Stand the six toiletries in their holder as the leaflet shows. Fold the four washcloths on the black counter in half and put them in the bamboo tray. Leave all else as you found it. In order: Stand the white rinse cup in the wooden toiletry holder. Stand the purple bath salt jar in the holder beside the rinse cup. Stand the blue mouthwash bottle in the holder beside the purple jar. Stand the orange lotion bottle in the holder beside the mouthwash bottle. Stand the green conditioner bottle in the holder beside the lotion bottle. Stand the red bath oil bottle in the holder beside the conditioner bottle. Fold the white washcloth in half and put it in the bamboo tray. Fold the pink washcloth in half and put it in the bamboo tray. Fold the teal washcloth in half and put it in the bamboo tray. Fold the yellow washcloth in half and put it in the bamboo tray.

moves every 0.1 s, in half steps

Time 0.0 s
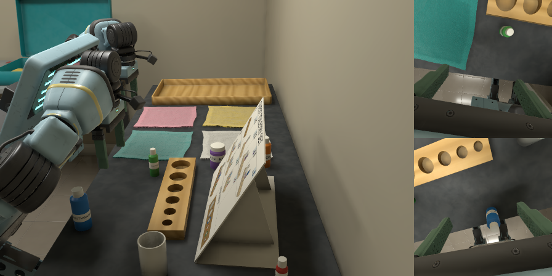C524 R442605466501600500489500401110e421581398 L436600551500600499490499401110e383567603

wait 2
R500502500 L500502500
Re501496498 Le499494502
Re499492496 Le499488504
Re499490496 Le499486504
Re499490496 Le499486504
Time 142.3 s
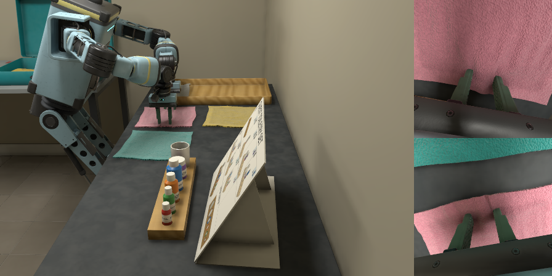C524 R450655644501600500400501503035e406573586 L451655692501600500400501503034e434587767

R500506500 L502506501
hold
R500508500499500502495 L502508501499500502495
hold
R501506498 L500506500
hold
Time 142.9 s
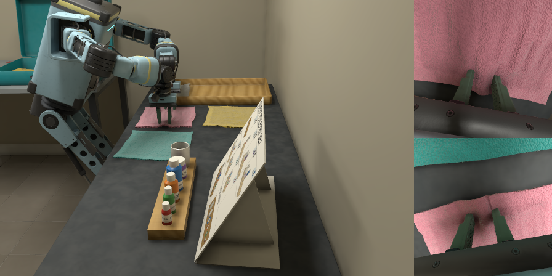C524 R450655644500600499400500503030e407573586 L451655692500600499400500503030e434587767

R501508498502500501495 L500508500500500500495
hold
R498506499500500500500 L499506502
hold
R499508498500500500496 L499508502502500501496
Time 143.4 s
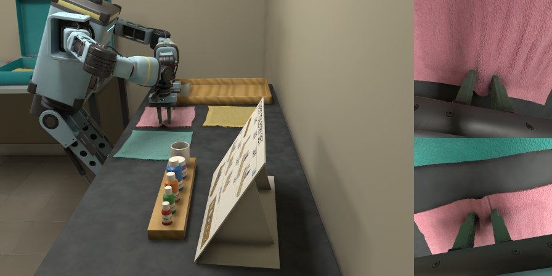C524 R450655644501600500400501502026e406573586 L451655692501600499400501503026e434587767

hold
hold
hold
R499508498499500502495 L499506502499498502495
hold
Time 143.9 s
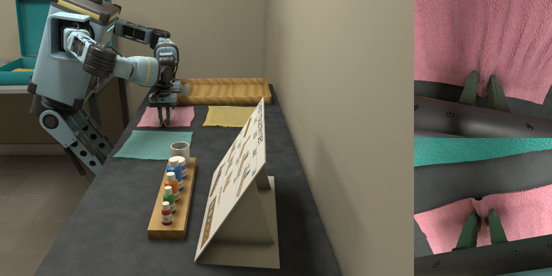C524 R450655644501600500400501502019e406573586 L451655692500600499400500502018e434587767

L500508500
R501506498
R501506498500500500495 L499508502502500501495
R500508500
hold
L499506502
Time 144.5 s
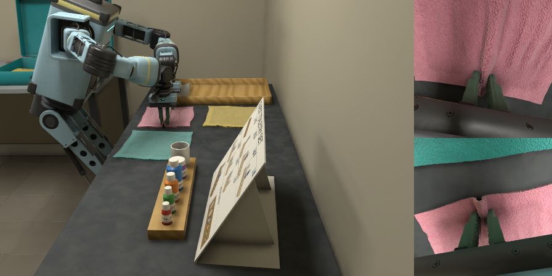C524 R450655644501600500400501502014e406573586 L451655692501600500400501502014e434587767

R499508498499500502496 L499506502500500500496
R499506498 L500508500
hold
hold
R500508500500500500497 L499508502499500502497
R500508500500500500504 L499506502
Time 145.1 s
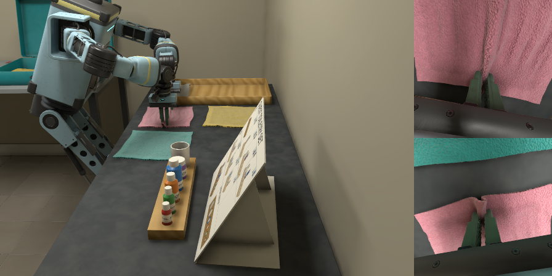C524 R450655644501600500400501502008e406573586 L451655692501600499400501503007e434587767

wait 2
R501506498500500500492 L500508500502500501497
hold
R501508498500500500497
hold
L499506502499500502497
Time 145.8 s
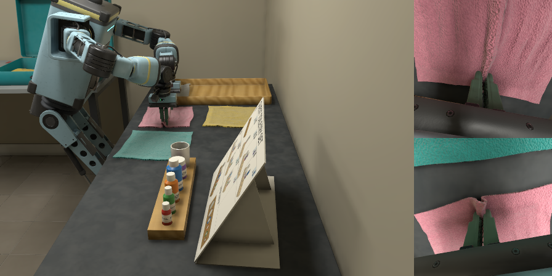C524 R450655644501600500400501502004e406573586 L451655692501600500400501503005e434587767

hold
L499508502
R501506498
hold
hold
R501508498
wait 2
R501500498 L499500502
R501492498 L499492502
R501476498 L500476500
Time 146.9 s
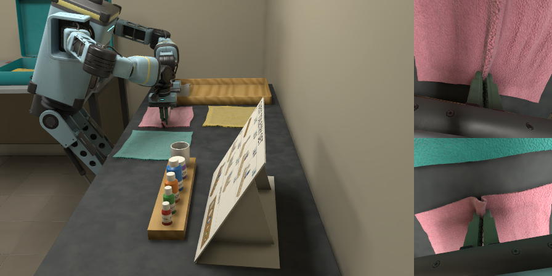C524 R450654643501600500400501502004e406573586 L451655692500600499400500503004e434587767

R500460500 L500460500
R500452500 L499452502
R500452500 L499452502
R500452500 L500452500
R500452500499502502500 L500452500502500501500
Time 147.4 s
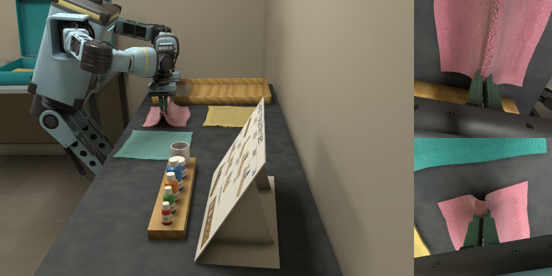C524 R450642643501600500400501502004e404569584 L451642692500600499400500503004e436581768

R498452499 L500452500
R500450500 L500452500
R500452500 L500452500e506468502
R500452500e497480497 L499452502
R500452500 L500452500
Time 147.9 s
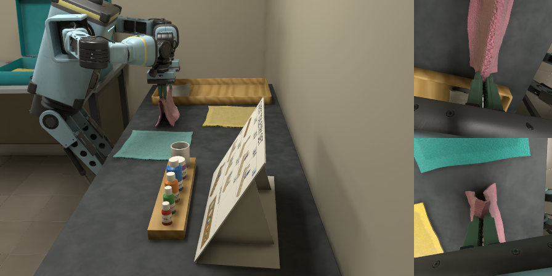C524 R450628643500600500400500503004e403565583 L451629692500600500400500503004e437573769

R500450500 L500450500
R500452500 L500452500
R501452498 L500452500
R500454500 L500454500
R500458500 L500456500
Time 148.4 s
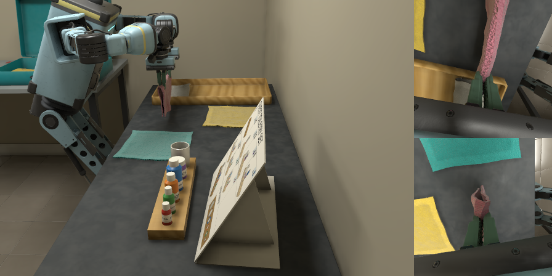C524 R450615643500600500400500503004e402561583 L451615692500600500400500503004e438567768

R500468500 L499468502
R500480500 L500480500
R502490501 L500492500
hold
R500500500499500502500
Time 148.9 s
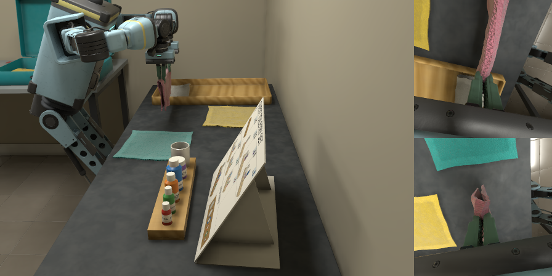C524 R450610644500600500400500503004e402560583 L451610692500600500400500503004e438564768

hold
hold
hold
hold
hold
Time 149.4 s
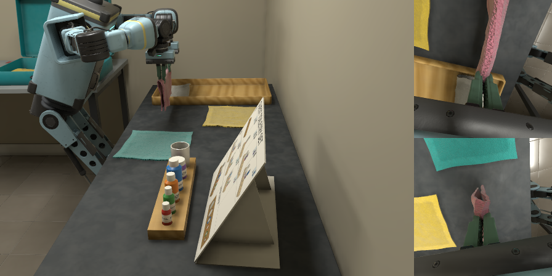C524 R450610644500600500400500503004e403560584 L451610692500600500400500503004e438564768

hold
R504500507 L506500508
R510500517 L511498520501500498500
R520498532501500498500 L520498534
R527498547e542486528 L529498547501500498500
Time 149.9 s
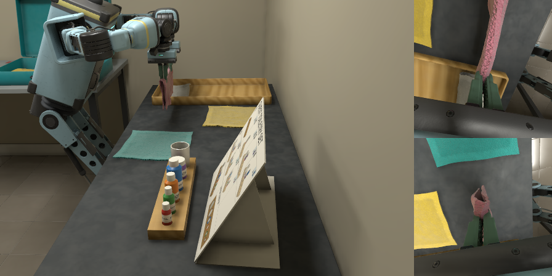C524 R452610647500600500400500503004e406559586 L453610696501600500400501503004e438564772

R531498554501500498500 L533498555501500498500
R534496557499500498500 L534496557501502496500
R532498557499500498500 L535496555
R532496557501500496500 L537494556501500496500e499492548
R532498557 L534496557e499492549
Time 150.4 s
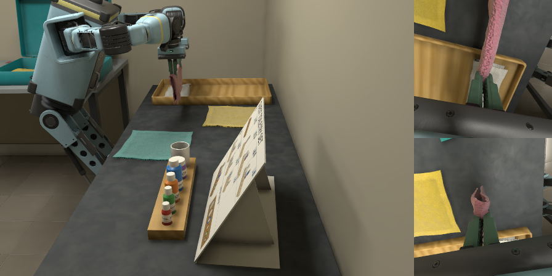C524 R461609662502600500400502503004e420557597 L463609711503600500400503503004e439564785

R532496557501500498500 L534496557501500498500e497496547
R534496557499500498500 L534498557501500498500e496498545
R534496557499502496500 L535494555499500496500
R532498557 L535498555499502496500
R532496557501500496500 L535496555501502496500
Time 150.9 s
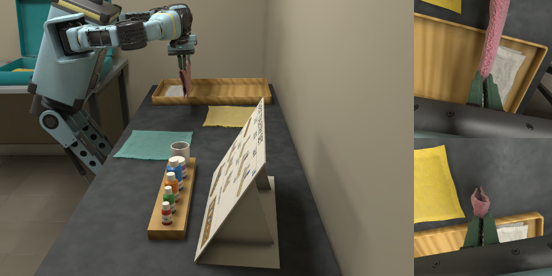C524 R470608678504600499400504504004e432556611 L472608727506600500400506504004e438563797

R533498555e529490552 L535496555501500496500
R533498555501500496500 L535496555
R532496557 L534496557499500498500
R532496557 L536496558499500496500
R532498557501500496500 L537496556
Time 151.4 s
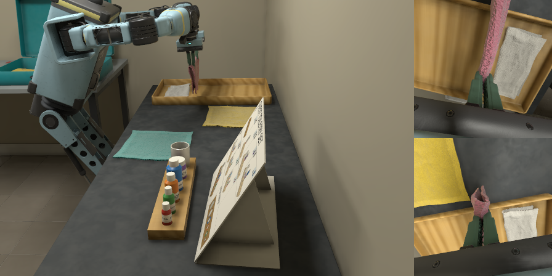C524 R480607693506600500400506504004e440554626 L482607742508600500400508504004e436563807

R532498557 L535496555501500496500
R532496557499500496500 L535496555501500496500
R534496557 L535498555501502496500e489492526
R537502554499500496500 L537502554501502496500
R538510550502502494500 L540508550500500494500
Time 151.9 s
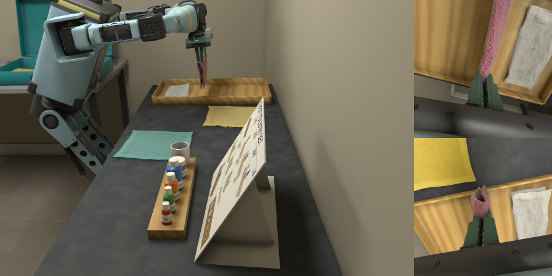C524 R489606709509600499401509504004e444554643 L491607757511599500401511505004e433562813

R540518544500500492500 L541518547500500494500
R542520543500500492500 L544520543500500492500
R543524541500500492500 L545522539500500492500
R541524538500500494500 L542522536500500492500
R532516527500500494500 L532516527
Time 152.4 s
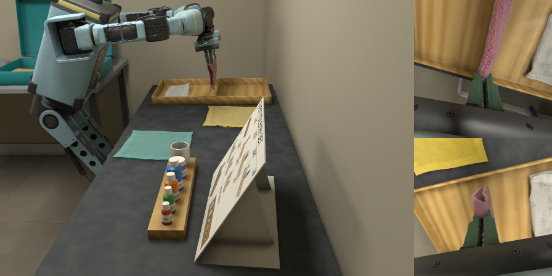C524 R500612720515599499401515504004e446558659 L503612769516599500401516505004e432565815

R519510515 L520510518
R509504507 L509504507501500498500
hold
hold
R500500500501500498500
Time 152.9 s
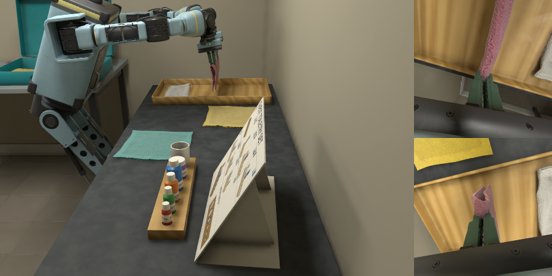C524 R503614722516599499401516504004e446559663 L506614771517598500402517505004e433566815

hold
L500500500
hold
hold
hold
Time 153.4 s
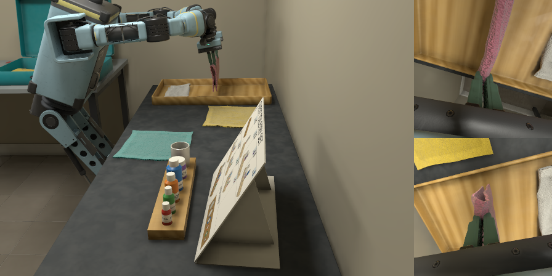C524 R503614722517599500402517504004e446559662 L506614771517598500402517505004e433566815

hold
hold
hold
hold
R500504500 L500506500
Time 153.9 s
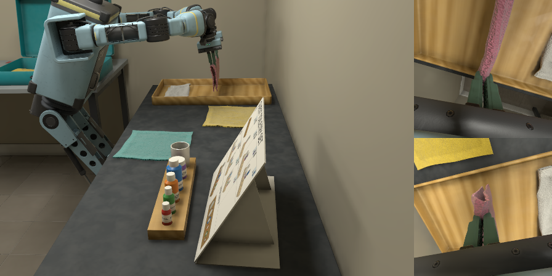C524 R503614722517599500402517504004e446559662 L506614771517598500402517505004e432566815

R502510501 L500512500
R502522499 L500522500498500499500
R502530501 L500528500
R500534500 L500534500
R496534499 L498534499
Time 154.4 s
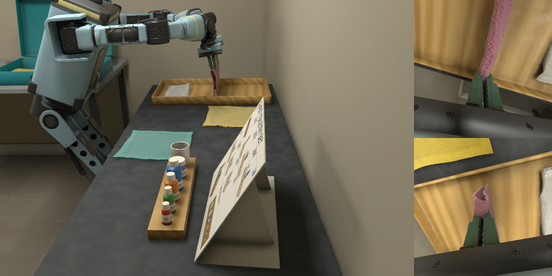C524 R503620722517599499402517504004e446562662 L505620771517599499402517505004e432569815

R492532500499500496500 L492534500499500498500e495510511
R485530500 L485530500499500496500
R479526502500500494500 L479526500500500494500
R475522501500500492500 L475524501500500492500
R473520499501500490500 L475522499498500491500
